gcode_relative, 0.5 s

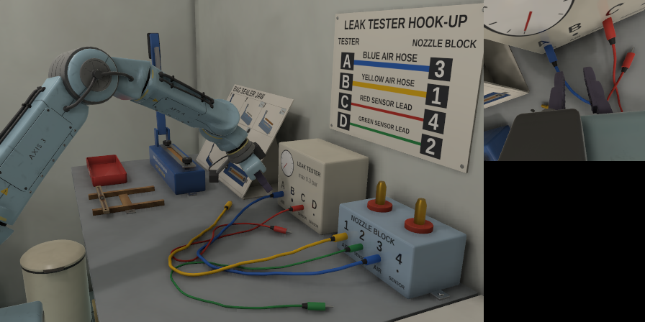R 704 213 82, 56 -9 -82, -18 -98 -1, 26. Base. Camera 251 -716 432, 38 89 -27, 92 -39 0

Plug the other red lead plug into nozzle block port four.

G91 G1 X-24.8 Y-49.6 Z-6.5 A0.1 B0.8 C-20.0 S26.1
